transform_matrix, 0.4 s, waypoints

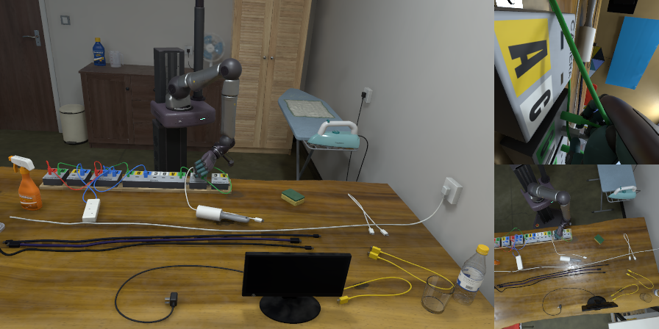R 396 -63 825, -31 -79 -53, 93 -37 1, 6, tips 17 32 106, 18 62 107, 6 44 71, -10 40 62, -21 40 56. Base. Camera 1844 -671 1647, -76 48 -43, 50 86 7
matrix: 0.204 0.930 -0.306 0.396 0.486 -0.368 -0.793 -0.063 -0.850 0.013 -0.527 0.825; gripper: 0.006; thumb: 0.017 0.032 0.106; index: 0.018 0.062 0.107; middle: 0.006 0.044 0.071; ring: -0.010 0.040 0.062; little: -0.021 0.040 0.056
base: 0.000 0.000 0.000

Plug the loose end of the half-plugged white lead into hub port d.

matrix: 0.203 0.930 -0.307 0.399 0.485 -0.368 -0.793 -0.055 -0.851 0.013 -0.526 0.875; gripper: 0.012; thumb: 0.018 0.028 0.107; index: 0.017 0.066 0.107; middle: 0.006 0.044 0.074; ring: -0.010 0.041 0.066; little: -0.022 0.040 0.059
